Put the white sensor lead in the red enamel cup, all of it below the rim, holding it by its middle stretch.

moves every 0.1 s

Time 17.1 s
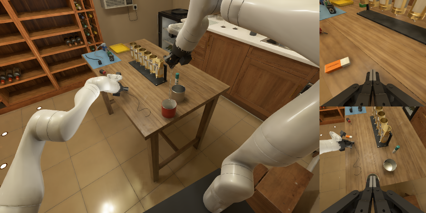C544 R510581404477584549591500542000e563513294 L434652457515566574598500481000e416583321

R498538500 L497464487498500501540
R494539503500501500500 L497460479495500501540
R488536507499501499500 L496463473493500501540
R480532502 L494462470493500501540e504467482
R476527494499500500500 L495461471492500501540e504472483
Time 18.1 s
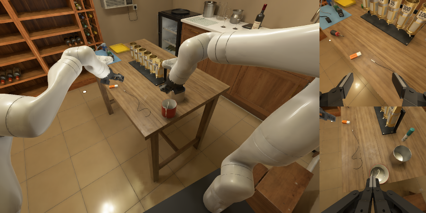C544 R508610394478585548591500541000e565514294 L431621438512576564598500481085e417558308

R533517507e503500501
R521515513498499499500e488499506
R510511513e479498508 L500500500
R504508514
R506509514
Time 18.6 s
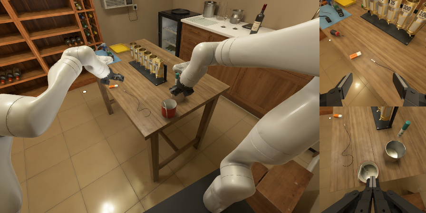C544 R518617399479586546591500542000e559513296 L430621438512576563598500481086e417558308

R503509515
R496511516 L500500500
R492513518499501500500e463504519
R489515517e471505522
R482520511499500499500e476506520
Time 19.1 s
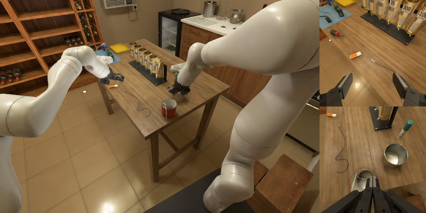C544 R516624409479587545591500541000e539515305 L430621438512576563598500481086e417558308

R474525504
R478530492499500500500
R488531483499500500500
R498527485499500500500
R505521491
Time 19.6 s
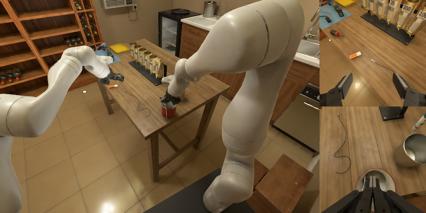C544 R508639405480588542591500542000e531518312 L431621438512576563598500481086e417558308

R507511496500500500500
hold
hold
hold
hold
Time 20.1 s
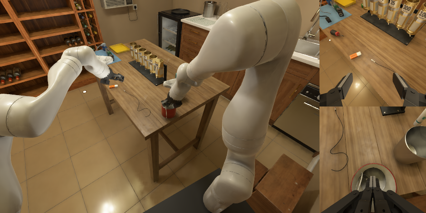C544 R509642404481588543591500542000e531518313 L430621438512576563598500481086e417558308

hold
hold
hold
hold
hold
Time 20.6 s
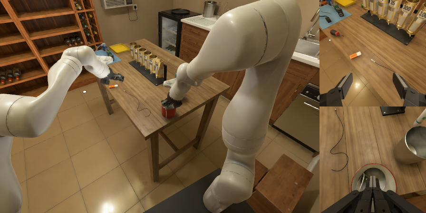C544 R509642404480588543591500542000e531518313 L430621438512576563598500481086e417558308

hold
hold
hold
hold
R500489499501500501500
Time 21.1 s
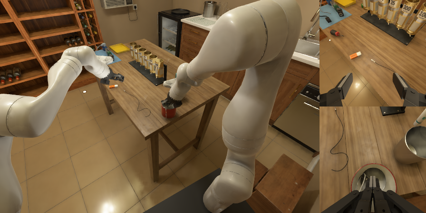C544 R509642404480588542591500542000e531518313 L430621438512576563598500481086e417558308

R500477498503500502500
R500469498504500502500
R500467497504500501500
R500465497504500501500
R499468497
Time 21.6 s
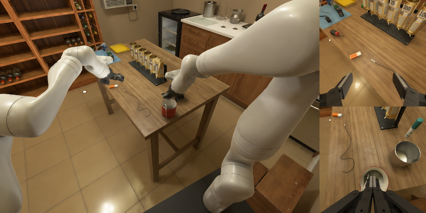C544 R509626403477584548591500542000e544514301 L430621438512576563598500481086e417558308

R498470498
R498470498500500500500
R498466498
R496463498
R496459498
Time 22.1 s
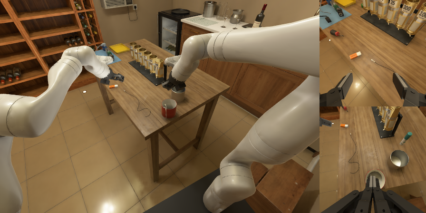C544 R508607401477584549591501542000e560513296 L431621438512576563598500481086e417558308

R496454496
R497451497
R499457499
R500466501
R502474504
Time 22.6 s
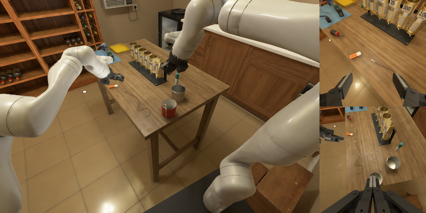C544 R508586400477584549591500542000e568514294 L431621438512576563598500481086e417558308

R504480506
R506487508
R506493508
hold
R501499502501500500500
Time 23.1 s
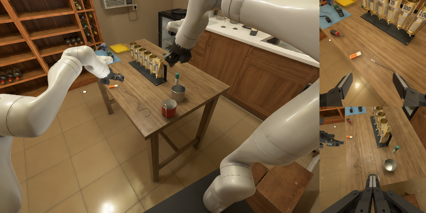C544 R510578403477584549591500542000e565514295 L430621438512576563598500481086e417558308

hold
hold
R499509495500504500510
R497518491501508500511
R495522489502510500500
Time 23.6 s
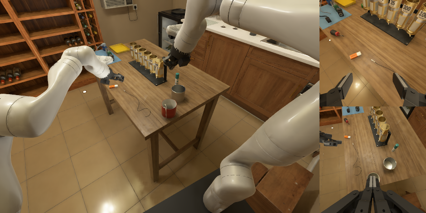C544 R510580402479584550592500538000e567514294 L431621438512576563598500481086e417558308

R496521489502510500500
R496521489502510500500e498500495
R496521490502510500508e493499495
R496522489502510500500e492499497
R497522489501510500500e492499499
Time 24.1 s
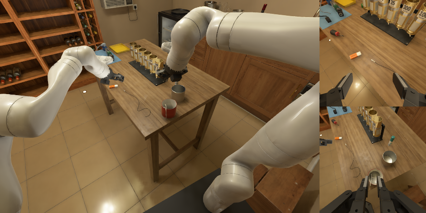C544 R507593396490582557598499518019e566514292 L431621438512576563598500481086e417558308

R496521489501509500507e490499501
R496521490502509499500
R496520490502509499500
R496520490501509500500
R496519490501509500508
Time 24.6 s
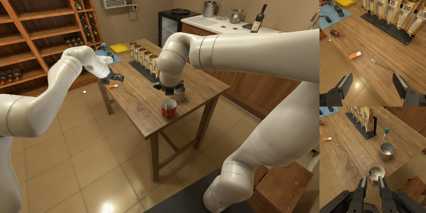C544 R505603391500580560600499502026e560513294 L431621438512576563598500481086e417558308

R497521490502510500500
R496521489502510500500
R497523489501510500500
R496524490501510500500
R497527490502511499500
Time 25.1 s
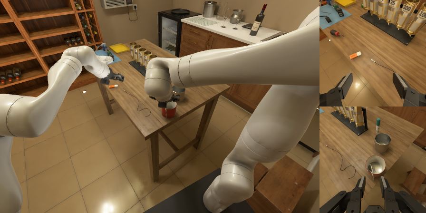C544 R503617385512579561598500481034e550513299 L430621438512576563598500481086e417558308

R496529489502511499500e463504505
R497529490502510500500e462505500
R497525492502509500500
R499517495501506500500
R499507498
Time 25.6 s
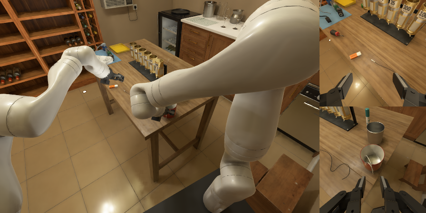C544 R502630380523576560593500464034e532516301 L431621438512576563598500481086e417558308

hold
hold
R501501501500500500497
R502510503
R503522506499499500493
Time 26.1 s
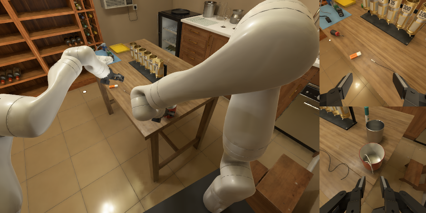C544 R502634381523576560593500464034e531517302 L431621438512576563598500481086e417558308

R504533510
R506537511500498500490
R506533511
R504524509500498501500
R503516509
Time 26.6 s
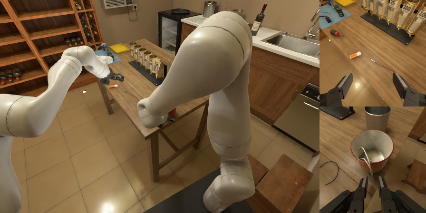C544 R505650387521577560594500467024e516522307 L430621438512576563598500481086e417558308

R504510508
R502504505
R500501501
hold
R500500500500500500476
hold
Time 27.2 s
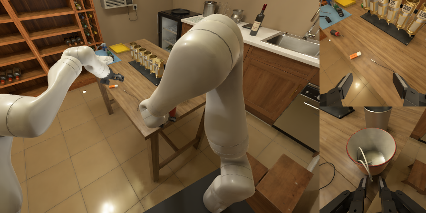C544 R505652388521577560594500467024e514523308 L431621438512576563598500481086e417558308

hold
hold
hold
hold
hold
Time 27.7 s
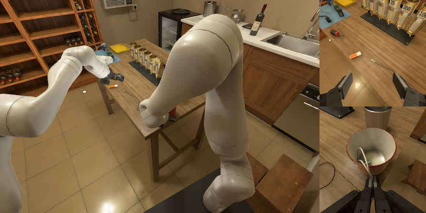C544 R505652388521577560594500467001e514523308 L431621438512576563598500481086e417558308

hold
R499491498
R499481496500499500500
R498471497499495500500
R500467499499493500500
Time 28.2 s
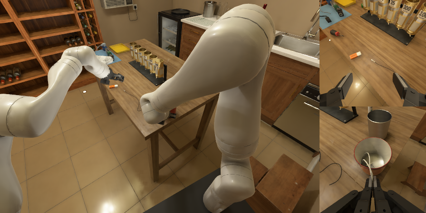C544 R505645387519577561596500470001e523519306 L431621438512576563598500481086e417558308

R502467502498492500500
R503472504498490500500
R504475506498490500500
R503478506498491500500
R503481506498491500500
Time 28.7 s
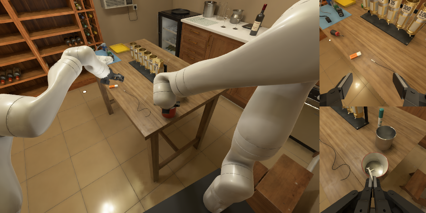C544 R506628390507579560599499489001e544514301 L431621438512576563598500481086e417558308

R504483506499491500500
R503483507499492500500
R503485506498492500500
R503487506498492501500
R504488506498493500500
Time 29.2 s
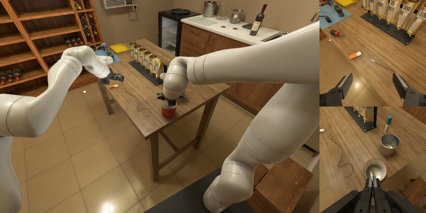C544 R508620393498581558600499505001e554513297 L431621438512576563598500481086e417558308

R503487506499493500500
R503489506498492500500
R504490507498493500500
R502490507499493500500
R504490507499493501500
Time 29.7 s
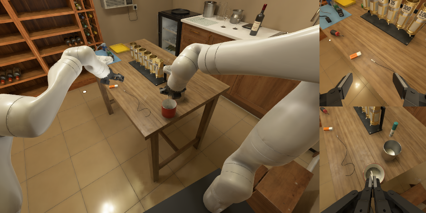C544 R510614396490583555598499519001e559513295 L431621438512576563598500481086e417558308

R503490507498492501500
R504491507498492500500
R503491506499493500500
R502494504499495500500
hold
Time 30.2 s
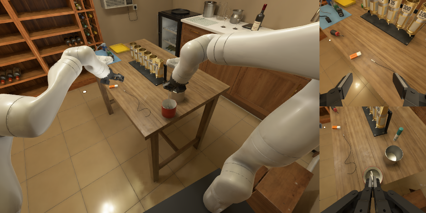C544 R512610399483584552595500531001e560513294 L431621438512576563598500481086e417558308

R500501501500500500500
hold
hold
R500500499
hold
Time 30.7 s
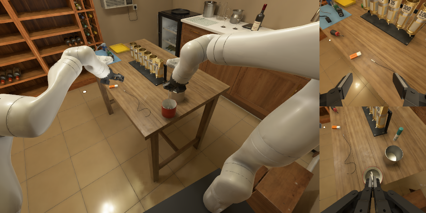C544 R512610399483584552595500530001e560513294 L431621438512576563598500481086e417558308

hold
hold
hold
hold
hold
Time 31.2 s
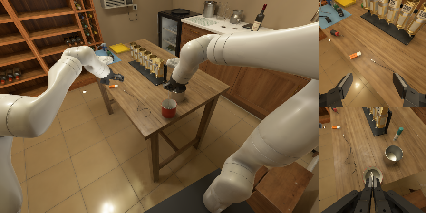C544 R512610399483584552595500530001e560513294 L431621438512576563598500481086e417558308

hold
hold
R492506504
R484512505
R479514496
